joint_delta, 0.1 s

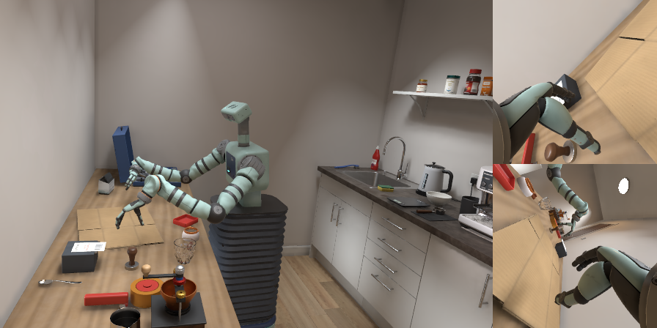R joints 50 19 14 64 108 -100 -62, 633 -172 131, 45 46 -76, -4 86 50, 57, tips 13 5 105, 18 74 105, 3 74 105. L joints 46 38 -11 86 56 -103 58, 622 329 116, 0 8 -100, -98 -18 -1, 81, tips 13 10 103, 18 -89 104, 3 -90 105. Torso joints 248. Base. Camera 644 1804 733, -32 -92 -21, -95 31 9

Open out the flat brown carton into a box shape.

R498524473539524518521501t500500500i500501500m500501500 L507505516528515468514500 T475 B500500500
